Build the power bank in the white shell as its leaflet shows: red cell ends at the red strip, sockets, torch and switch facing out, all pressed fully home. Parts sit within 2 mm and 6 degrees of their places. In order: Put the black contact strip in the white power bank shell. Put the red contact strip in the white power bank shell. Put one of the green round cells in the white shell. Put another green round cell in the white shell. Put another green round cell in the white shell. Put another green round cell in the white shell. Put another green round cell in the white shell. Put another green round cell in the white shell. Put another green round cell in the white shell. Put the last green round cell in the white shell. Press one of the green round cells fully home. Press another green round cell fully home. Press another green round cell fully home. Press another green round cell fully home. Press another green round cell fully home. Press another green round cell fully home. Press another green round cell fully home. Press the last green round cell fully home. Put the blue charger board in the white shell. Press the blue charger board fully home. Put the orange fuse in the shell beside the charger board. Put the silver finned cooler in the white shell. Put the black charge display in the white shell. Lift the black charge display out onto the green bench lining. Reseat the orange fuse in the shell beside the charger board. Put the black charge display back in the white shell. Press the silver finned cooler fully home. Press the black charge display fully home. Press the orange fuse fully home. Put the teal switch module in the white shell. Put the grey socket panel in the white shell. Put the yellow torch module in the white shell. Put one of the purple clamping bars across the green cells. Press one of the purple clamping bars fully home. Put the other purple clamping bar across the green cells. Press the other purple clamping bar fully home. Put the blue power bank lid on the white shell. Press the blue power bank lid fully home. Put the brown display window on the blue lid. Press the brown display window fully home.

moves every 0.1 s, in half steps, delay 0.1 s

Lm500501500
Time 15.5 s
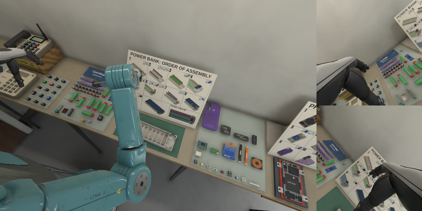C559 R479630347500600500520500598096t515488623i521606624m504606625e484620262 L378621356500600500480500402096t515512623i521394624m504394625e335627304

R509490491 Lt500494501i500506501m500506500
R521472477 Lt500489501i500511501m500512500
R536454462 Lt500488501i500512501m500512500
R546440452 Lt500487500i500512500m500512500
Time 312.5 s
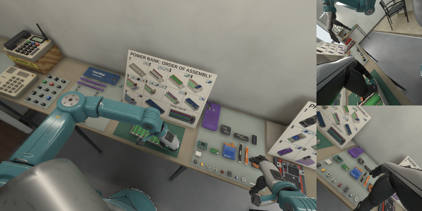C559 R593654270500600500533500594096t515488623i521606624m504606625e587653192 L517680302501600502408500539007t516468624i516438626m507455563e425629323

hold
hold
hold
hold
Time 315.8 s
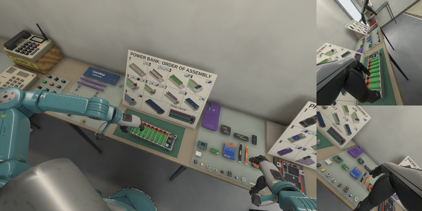C559 R593654269500600500533500594096t515488623i521606624m504606625e587653192 L472668320500600502402501479034t515487624i515419626m507457574e373620316

L392494544500458500500
L393498545501458502500
L393502543499458503500
L392506544498458501500
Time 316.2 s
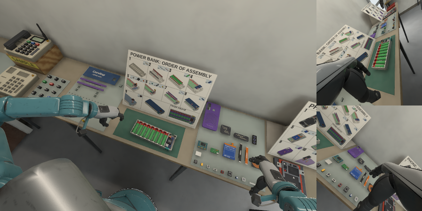C559 R593654269500600500533500594096t515488623i521606624m504606625e587653192 L449667329500600502414501449034t515487624i515419626m507457574e354619302

L392508544500458500500
L393510545500458500500
L394512544498458501500
L393514543498458501500
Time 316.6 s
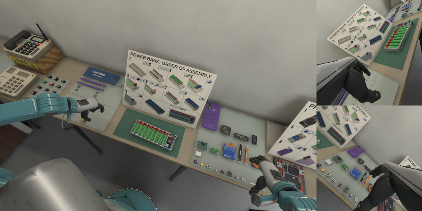C559 R593654269500600500533500594096t515488623i521606624m504606625e587653192 L423669340500600500437500423034t515487624i515419626m507457574e343619287

L393516543500458500500
L393518543501458502500
L393520543501458502500
L407518538500464500500
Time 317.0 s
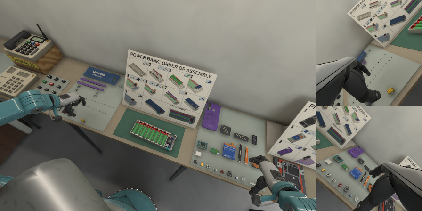C559 R593654269500600500533500594096t515488623i521606624m504606625e587653192 L400673349500600500464500407034t515487624i515419626m507457574e338618276

L427514529500472500500
L455508518500482500500
L480504509
hold
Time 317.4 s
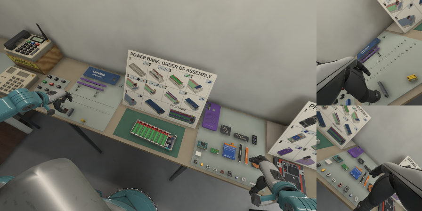C559 R593654270500600500533500594096t515488623i521606624m504606625e587653192 L389675353501600500477500403034t515487624i515419626m507457574e337617273

hold
hold
hold
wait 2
L507512487
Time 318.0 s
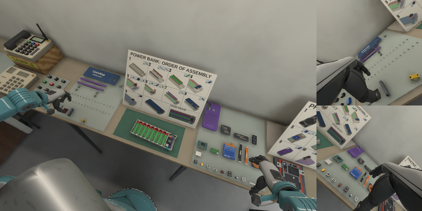C559 R593654270500600500533500594096t515488623i521606624m504606625e587653192 L389675353500600500477500403034t515487624i515419626m507457574e337617273

Re500502500 L513524477e499508494
L510532481
L506534490501500502500
L503532494
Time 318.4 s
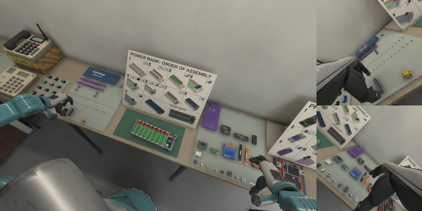C559 R593654269500600500533500594096t515488623i521606624m504606625e587653193 L391682350500600500477500403034t515487624i515419626m507457574e337619273

L501522497
L500512500
hold
hold
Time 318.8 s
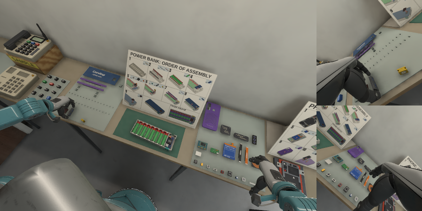C559 R593654270500600500533500594096t515488623i521606624m504606625e587653193 L391685349499600500477500403034t515487624i515419626m507457574e337619273

Lt500496500i500503500
Lt500494500i500505500
Lt500494500
Lt500496500i500506500
Lt500496500i500506500
